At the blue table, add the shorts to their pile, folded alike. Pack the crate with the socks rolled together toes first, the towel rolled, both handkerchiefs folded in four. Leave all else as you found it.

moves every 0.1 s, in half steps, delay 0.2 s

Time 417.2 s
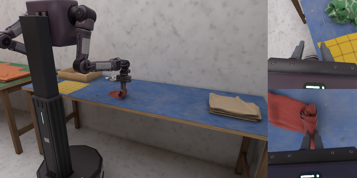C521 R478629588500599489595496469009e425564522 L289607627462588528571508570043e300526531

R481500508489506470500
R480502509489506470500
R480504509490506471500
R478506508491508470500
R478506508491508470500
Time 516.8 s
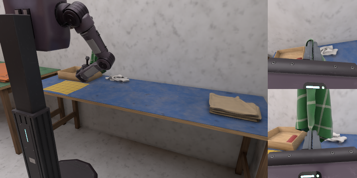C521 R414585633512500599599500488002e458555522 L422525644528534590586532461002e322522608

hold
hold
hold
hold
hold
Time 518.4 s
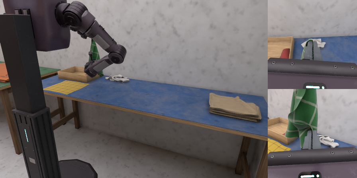C521 R423577627498507600597475503002e480541517 L414533642544549575586501449002e312542593

R520482485494490482500 L481520492481506485500
R521482484494488482500 L479518493480504483500
R521480484494488482500 L479518493480504483500
R520480485494488482500 L481520492481506485500
R520480485494490482500 L478520492481506485500
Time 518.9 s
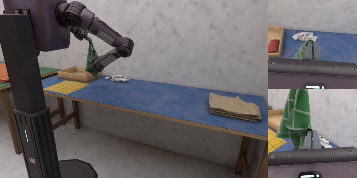C521 R429571623490514599590459515002e490530512 L409537640556554563581478446002e312552581

R520480485494490482500 L478520492480506483500
R520480485494488482500 L479520493480506483500
R520480485494488482500 L479518493481506485500
R521480484494490482500 L479518493481506485500
R521480484495490481500 L479518493480506483500
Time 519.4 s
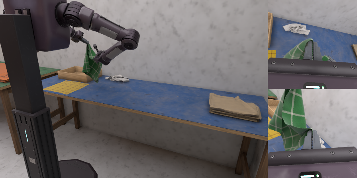C521 R435566620483522596579445527002e497518504 L403542638568555549573456448002e308556575

R520480485495488481500 L481518492480506483500e469496487
R518480484494488482500 L479518491481506485500e457490493
R520480485494488482500 L478518492481506485500e466496488
R520482485492490481500 L479518493480508483500e481502485
R521482484492490481500 L479520493480508483500e476496485
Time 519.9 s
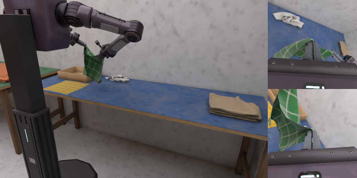C521 R441560616477530593565434538002e501508496 L398547637578552535562437454002e300555571

R521480484494488482500 L479520493480506483500e466490488
R518480484496488483500 L479518493481504485500e473494488
R513484487496492486500 L484514492486504489500
R510490490496494489500 L488510495489504491500
R507496495 L494508498
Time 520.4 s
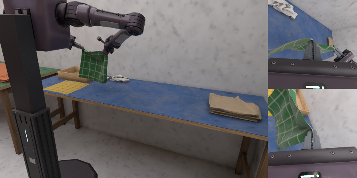C521 R446554612474540588549427547002e502501489 L393552635587544521549421464002e294554567

L497504497
hold
hold
hold
hold
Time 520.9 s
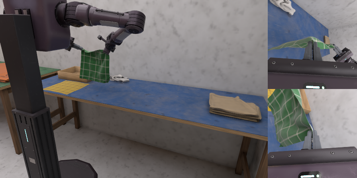C521 R448553611474542587545426549002e502500488 L392553635588543519547418466002e293554566

R497500500
hold
hold
R497500497
hold
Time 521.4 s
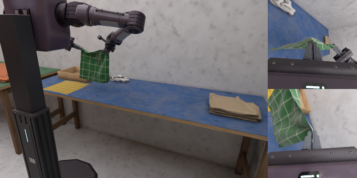C521 R448553612474542587545426549002e502500489 L392553635588543519547418466002e293554567

hold
hold
hold
hold
hold
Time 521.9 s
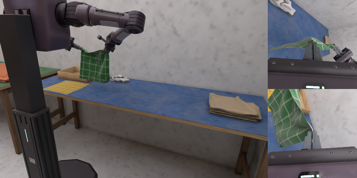C521 R447553611474542587545426549002e502500489 L392553635588543519547418466002e293554567

hold
hold
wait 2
R496508489498498499500 L496508489
R495516478500498497500 L491518480500502500500
R493526468500498497500 L487526471
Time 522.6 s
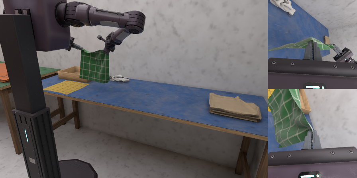C521 R447553611474542587545426549002e502500488 L392553635588543519547418466002e293554566

R491532461499496494500 L485532464500502503500
R489536460498496493500 L485534462499504504500
R492534465499496494500 L485536467
R493534471498494496500 L488534474499504502500
R493534476498494496500 L489534478500504503500
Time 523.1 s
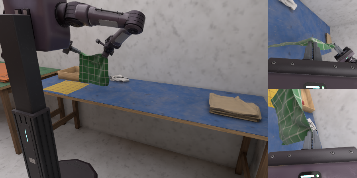C521 R445561602473544586540424552002e501500484 L388561627588545516547419465002e289555557

R496534483498496493500 L493534484499502504500
R496534489498498493500 L496534489499502504500
R498534496497500495500 L498532496497500503500
R500532500497502495500 L498532499496498505500
R502532501496504492500 L500532500496498505500
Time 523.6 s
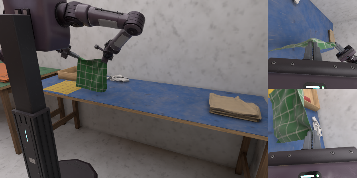C521 R444570598472547584535424554002e501502485 L386570622587547514549420465002e288556553

R500532503496504492500e502508523 L500532503496496505500
R502530504495504493500 L501532506496496505500
R502530507495504493500 L502532507496496505500
R502532507495504493500 L504530511496496505500
R505532509497504495500 L505530512497498503500
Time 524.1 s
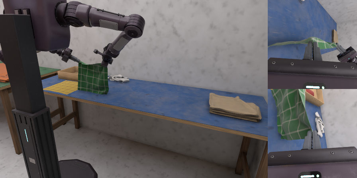C521 R445578599478552583532424556002e501506490 L387578624584552514553421470002e289556553

R506530515497504495500 L505532512496498505500
R507530516496504492500 L506530515496496505500
R506530518496504492500 L506530518496496505500
R508530519495504493500 L509530520496496505500
R509530523495504493500 L509528523498496506500
